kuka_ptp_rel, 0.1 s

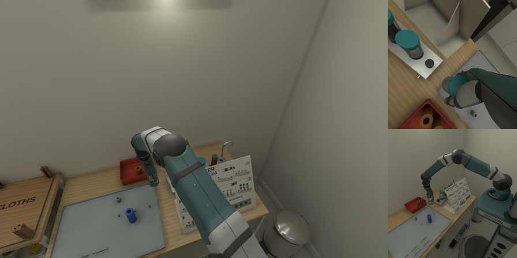R joints -18 60 68 53 -167, 677 181 174, 59 5 -80, -80 -8 -59, 70, tips 15 42 125, 23 126 114, 3 128 119. Torso joints 756. Base. Camera 22 146 940, 74 -25 -62, -32 -95 0

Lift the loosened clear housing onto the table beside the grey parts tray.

PTP_REL {A1 -1.47, A2 2.75, A3 -2.63, A4 -0.05, A5 0.04}
GRIP(55.6)
